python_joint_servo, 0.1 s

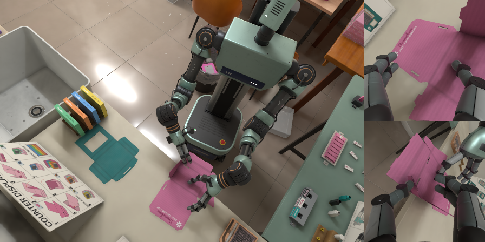R joints 30 2 104 44 -97 -18, 604 -92 49, 42 67 -62, 60 31 74, 41, tips 0 -30 146, 12 28 146, -12 28 146. L joints 50 -15 66 19 -78 24, 741 -10 40, 51 -54 -66, -86 -36 -37, 106, tips 0 63 145, 12 -60 147, -12 -60 147. Torso joints 531. Base. Camera 950 -99 1039, -46 -8 -89, -39 91 12
right.servo_j([0.522, 0.036, 1.813, 0.772, -1.689, -0.315])
right.gripper.move(0.041)
right.move_thumb(0.000, -0.030, 0.146)
right.move_index(0.012, 0.028, 0.146)
right.move_middle(-0.012, 0.028, 0.146)
left.servo_j([0.867, -0.256, 1.157, 0.333, -1.353, 0.425])
left.gripper.move(0.106)
left.move_thumb(0.000, 0.063, 0.145)
left.move_index(0.012, -0.060, 0.147)
left.move_middle(-0.012, -0.060, 0.147)
torso.move(0.531)
base.move(0.000, 0.000, 0.000)

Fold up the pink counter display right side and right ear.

right.servo_j([0.596, 0.000, 1.704, 0.739, -1.716, -0.233])
right.gripper.move(0.040)
right.move_thumb(0.000, -0.029, 0.146)
left.servo_j([0.861, -0.258, 1.155, 0.324, -1.346, 0.417])
left.gripper.move(0.112)
left.move_thumb(0.000, 0.068, 0.144)
left.move_index(0.012, -0.061, 0.146)
left.move_middle(-0.012, -0.061, 0.146)
